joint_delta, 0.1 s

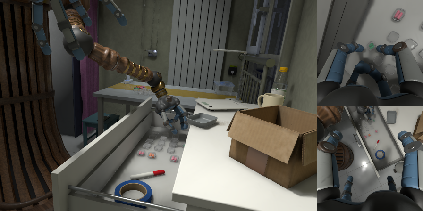R joints 51 80 -63 105 104 -89 105, 670 -145 1093, 4 56 -83, 67 -63 -39, 195, tips 0 -110 179, 109 0 179, 0 109 179, -109 0 179. L joints -39 76 118 112 -26 -68 -3, 702 379 686, 59 2 -81, 3 -100 0, 60, tips 0 39 179, 40 0 179, 0 -40 179, 26 0 113. Torso joints 223. Camera 1179 -526 1078, -54 80 -26, 82 57 7

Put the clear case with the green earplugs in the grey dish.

R500500500500501500500500 L502495505483505514502499t500500500i500500500m500500500r500500501 T499
